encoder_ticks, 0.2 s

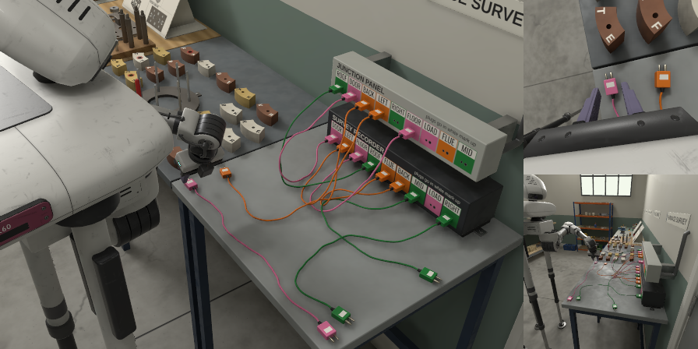R joints -90 104 98 139 -70 -94 -131, 553 227 47, 9 50 -86, 99 -16 1, 38. Torso joints 621. Base. Camera -122 -757 941, 54 58 -60, 73 -68 0
1022,3234,3159,3634,1249,984,556,38,621,0,0,2048

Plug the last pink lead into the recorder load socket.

1024,3224,3180,3628,1270,990,556,38,621,0,0,2048
